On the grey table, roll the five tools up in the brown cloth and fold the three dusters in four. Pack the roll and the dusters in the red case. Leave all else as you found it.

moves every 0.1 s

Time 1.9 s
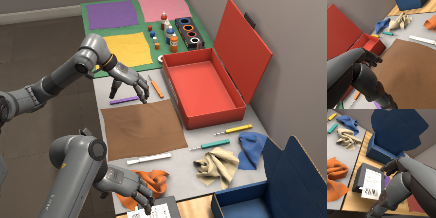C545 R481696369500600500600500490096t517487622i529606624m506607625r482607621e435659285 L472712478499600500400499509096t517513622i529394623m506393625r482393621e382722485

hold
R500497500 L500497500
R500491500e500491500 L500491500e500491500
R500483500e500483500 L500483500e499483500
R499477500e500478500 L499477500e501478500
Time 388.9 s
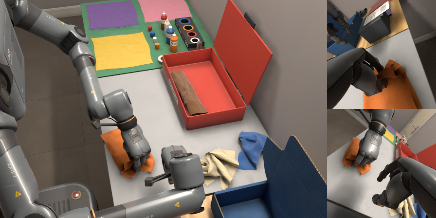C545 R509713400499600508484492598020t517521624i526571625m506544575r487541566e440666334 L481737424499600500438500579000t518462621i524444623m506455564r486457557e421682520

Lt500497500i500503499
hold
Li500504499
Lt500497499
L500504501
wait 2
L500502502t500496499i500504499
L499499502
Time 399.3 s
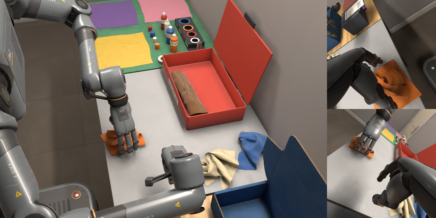C545 R509714400499600508484492598020t517521624i526571625m506544575r487541566e440666335 L466730448489597522458476587096t517512622i529397624m506393624r482394621e423665539

L493502515
L494501515
L493501514
L493502514
L494502515
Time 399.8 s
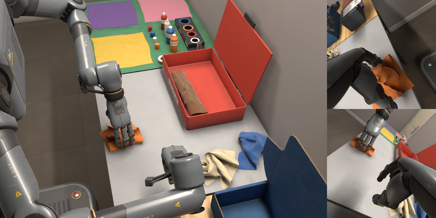C545 R509714400499600508484492598020t517521624i526571625m506544575r487541566e440666335 L462731456490597522458476588096t517512622i529396624m506393624r482394621e417664545

L494501515
L494500515
L494500515
L494499515
L494499515
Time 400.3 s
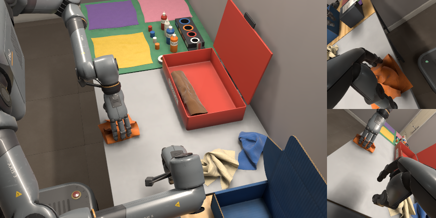C545 R509714400499600508484492598020t517521624i526571625m506544575r487541566e440666335 L459731464490597522458476588096t517512622i529396624m506393624r482394621e411661551

L495499514
L496500512
L497500508
L499500505
hold
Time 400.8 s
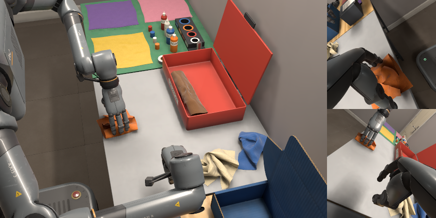C545 R509714400499600508484492598020t517521624i526571625m506544575r487541566e440666335 L457731470490597522458476588096t517513622i529396624m506393624r482394621e407659555

hold
hold
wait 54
L499501500
hold
L500501500
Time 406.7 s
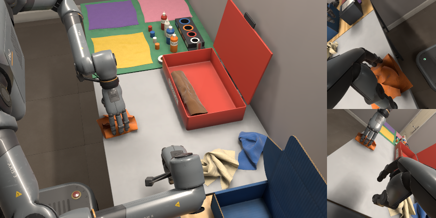C545 R509714400499600508484492598020t517521624i526571625m506544575r487541566e440666335 L457731470489597522458476588096t517512622i529396624m506393624r482394621e407659555

hold
L500501500
hold
L500501500
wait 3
Lr500499500
Li500498499r500501500
Li500499500r500505501
Li500505501
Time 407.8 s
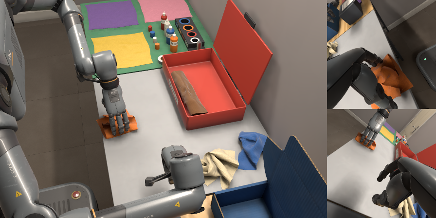C545 R509714400499600508484492598020t517521624i526571625m506544575r487541566e440666335 L457731470489597522458476588096t517512622i529396624m506393624r482396622e407659555

Li499505501r500505501
Li499505501r500505501
Li499505501r500505501
Li499505501r500505501
Li499505501r500505501
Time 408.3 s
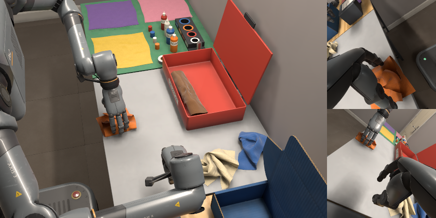C545 R509714400499600508484492598020t517521624i526571625m506544575r487541566e440666335 L457732470489597522458476588096t517512622i528405626m506393624r483404623e407659555

Li500505501r500505501
Li500505501r500505501
Li500505500r500505500
Li500505500r500505500
Li500505500r500505500
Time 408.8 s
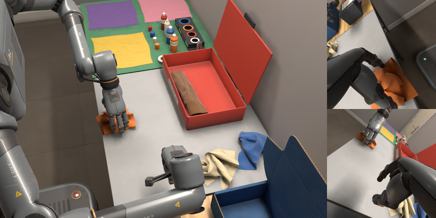C545 R509714400499600508484492598020t517521624i526571625m506544575r487541566e440666335 L457731470489597522458476588093t517512622i527413627m506393624r484411624e407659555

Li500505500r500505500
Li500504500r500505500
Li500504500r500505500
Lr500505500
Li500503500r500505500
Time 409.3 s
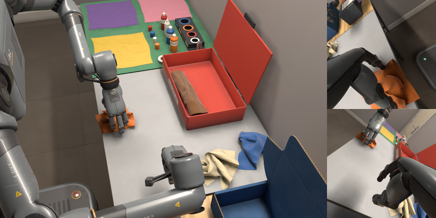C545 R509714400499600508484492598020t517521624i526571625m506544575r487541566e440666335 L457731470489597522458476588090t517512622i527419627m506393624r484419624e407659555

Lr500505500
Lt500496502i502483499m500505500r499488499
L500498500i502478498r498477497
L500494499
L500488499499500500500r499488498
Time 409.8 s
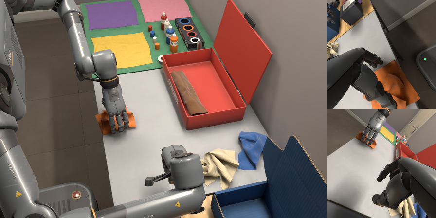C545 R509714400499600508484492598020t517521624i526571625m506544575r487541566e440666335 L457730470489597522458476588094t517509623i529399625m506397624r483400622e407659555

L500483499498500499500
L500481500494500497500i500499500
L501483502489500495500
L501487504488500495500
L501492505489500495500
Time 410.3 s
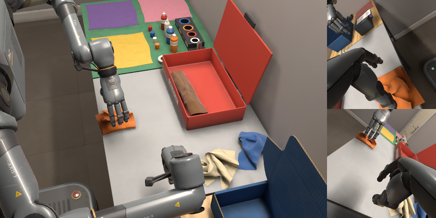C545 R509713400499600508484492598020t517521624i526571625m506544575r487541566e440666335 L458721470497600506457493590094t517509623i529398625m506397624r482397621e400654560

L501496504492500496500
L501498503495500498500
hold
hold
hold
hold
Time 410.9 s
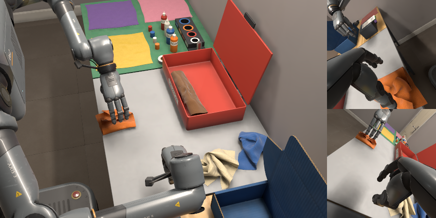C545 R509714400499600508484492598020t517521624i526571625m506544575r487541566e440666335 L458720471500600500457500590094t517509623i529398625m506397624r482397621e396652562

Lt499501500i500499500m500512500r501506500
Lt499503499i500498499m500541487r503532496
Lt500504499i500497499m500551468r504553476
Lm500539456r504550452
Lm500518469r501527453
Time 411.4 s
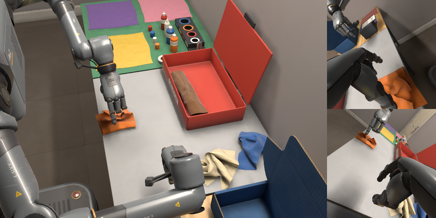C545 R509714400499600508484492598020t517521624i526571625m506544575r487541566e440666335 L458720471499600500457500590072t517512622i529395624m506453586r487457585e396652562

L500500500
Lm500502493
Lr500501497
Lt500496501i500504501
L501500500t500490502i499510501r500500499
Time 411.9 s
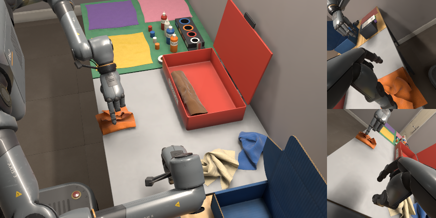C545 R509714400499600508484492598020t517521624i526571625m506544575r487541566e440666335 L458721471499600500457500590067t517510623i529398625m506456575r487460567e396652562

L502500501500499500500t500489502i499512501
L504500502t500487500i499512500
L505500502500498500500t500489500i499511500
L506500501t500491500i499511500
L506500502500498500500t500489500i499511500
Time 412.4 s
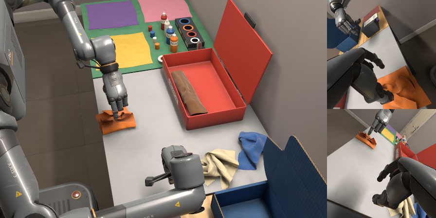C545 R509714400499600508484492598020t517521624i526571625m506544575r487541566e440666335 L461721472499600500455500589039t517492624i527418625m506456575r487460567e397653561

L507500503500498500500t500489500i499511500
L506501502500498500500t499491500i499506500
L506500502500497500500t500493500i500506500
L506500502500497500500t500502500
L506500502500498499500t500498499i499509498m500500498r500500498
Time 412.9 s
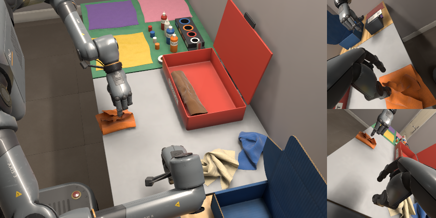C545 R509714400499600508484492598020t517521624i526571625m506544575r487541566e440666335 L464721473499600500450500587024t517483624i526429625m506456575r487460567e397653561

L506501501500498499500t500498500i500501500m500500499r500500501
L506502501500499500500t500497500i500501500r500500501
L505503501t500494499i500503499m500500499r500500499
L504504501t500498500i500498500m500500501r500500499
L503506501r500500501
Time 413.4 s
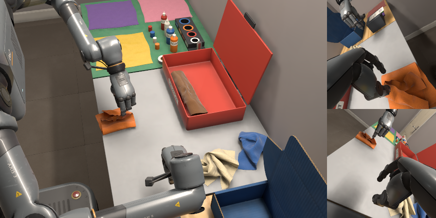C545 R509714400499600508484492598020t517521624i526571625m506544575r487541566e440666335 L467722473500600500449500586018t517478623i526431624m506456574r487460566e399654560

L502506501r500500501
L500507500
L500507500
L500506500
L499506500
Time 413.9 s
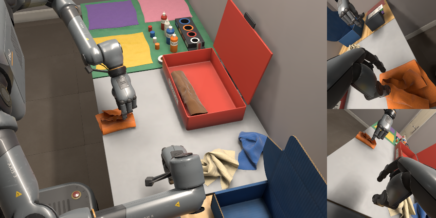C545 R509714400499600508484492598020t517521624i526571625m506544575r487541566e440666335 L468726474500600500449500586019t517479624i526429625m506456575r487460567e399656559

L499507500
L500506500
L500505500
L500503500
L500501500
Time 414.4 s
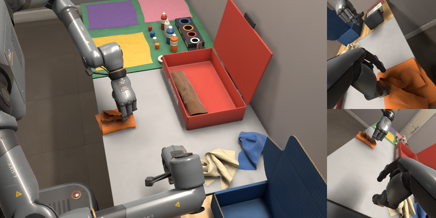C545 R509714400499600508484492598020t517521624i526571625m506544575r487541566e440666335 L467729474500600500449500586019t517479624i526429625m506456575r487460567e399658559

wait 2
Lt500494500i500504500
hold
Lt500494500i500504500
Lt500496500i500504500
Lt500496500i500504500
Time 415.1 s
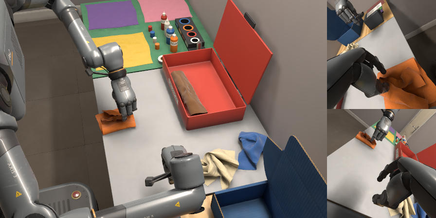C545 R509714400499600508484492598020t517521624i526571625m506544575r487541566e440666335 L467729474500600500449500586009t517471624i525435625m506456575r487460567e399658559

Lt500496500i500505500
Lt500495500i500505500
Lt500495500i500505500
Lt500495500i500505500
Lt500495500i500505500
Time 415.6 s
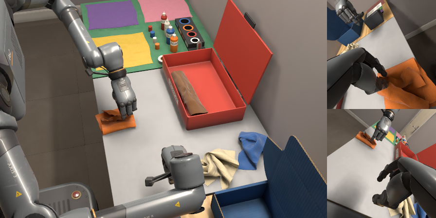C545 R509714400499600508484492598020t517521624i526571625m506544575r487541566e440666335 L467729474500600500449500586000t517464624i524442625m506456575r487460567e399658559

Lt500495500i500505500
Lt500495500i500505500
Lt500495500i500506500
Lt500495500i500506499
Lt500494499i500506498
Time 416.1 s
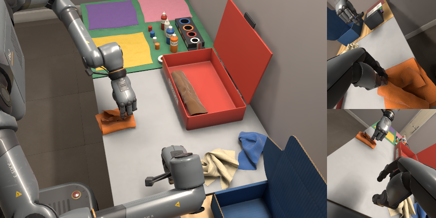C545 R509714400499600508484492598020t517521624i526571625m506544575r487541566e440666335 L467729474500600500449500586000t517459625i524448625m506456575r487460567e399658559

Lt500495498
Lt501491497i499509497m500500498r500500498
Lt502488496i499512496m500500497r500500497
Lm500500497r500500497
Lt502488496i499512495m500500497r500500497
Lm500500497r500500497
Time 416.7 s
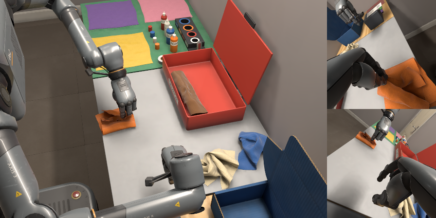C545 R509714400499600508484492598020t517521624i526571625m506544575r487541566e440666335 L467729474500600500449500586000t515457624i524450625m506456571r487460563e399658559

Lt503488496m500500497r500500497
Lm500500497r500500497
Lm500500497r500500497
Lm500500497r500499497
Lm500500497
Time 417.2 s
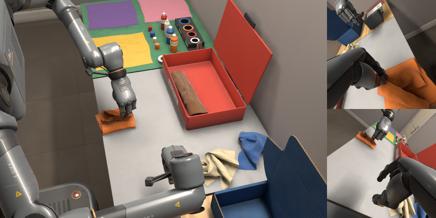C545 R509714400499600508484492598020t517521624i526571625m506544575r487541566e440666335 L467729474500600500449500586000t515457624i524450625m506456567r487459558e399658559

Lm500500497
Lm500499498r500499499
hold
Lr500499499
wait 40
L500499502499500499500
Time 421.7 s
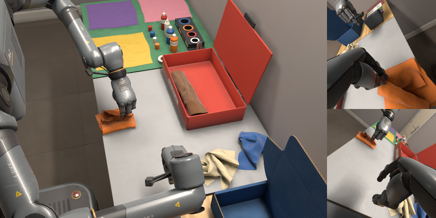C545 R509714400499600508484492598020t517521624i526571625m506544575r487541566e440666335 L467729474500600500449500586000t515457624i524450625m506455564r486457556e399658559

L500498504497500498500
L499496508494500497500
L499495511492500496500
L499496514490500495500
L499498516488500494500
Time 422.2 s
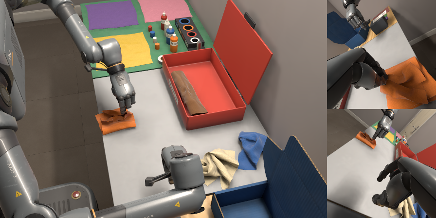C545 R509714400499600508484492598020t517521624i526571625m506544575r487541566e440666335 L467727478506599488450514586000t515457624i524450625m506455564r486457556e392653562

L500500516488500493500
L501503517489500493500
L501505518489499494500
L501506516490499494500
L500508514490500494500
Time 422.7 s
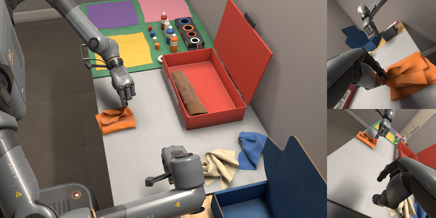C545 R509714400498600508484492598020t517521624i526571625m506544575r487541566e440666335 L468728486519593467453538579000t515457624i524450625m506455564r486457556e385649565

L499509514489501494500
L498510513490501495500
L499511511492500496500
L500509507495500497500
L500506504497500498500
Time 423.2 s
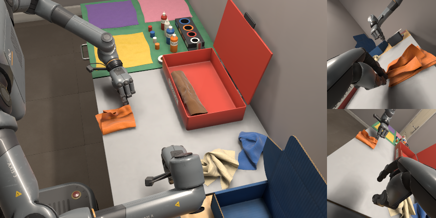C545 R509714400499600508484492598020t517521624i526571625m506544575r487541566e440666335 L468733492527584453457554572000t515457624i524450625m506455564r486457556e374665560

L499503502
hold
L500500500
hold
hold
hold
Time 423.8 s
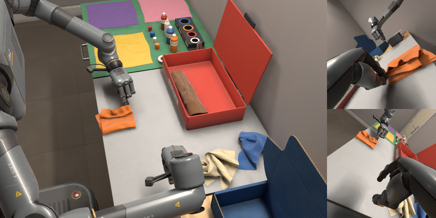C545 R509714400499600508484492598020t517521624i526571625m506544575r487541566e440666335 L468734493528583452458555572000t515457624i524450625m506455564r486457556e373666559

hold
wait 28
L499497502501500500500t503491497i499508497m500500501r500500501
L499494504503500501500t502500499i500500499m500501505r500501505
L499489504505500503500t502509500i501491500m500500506r500500507
L498486502508500505500t502511500i501487501m500501508r500502508
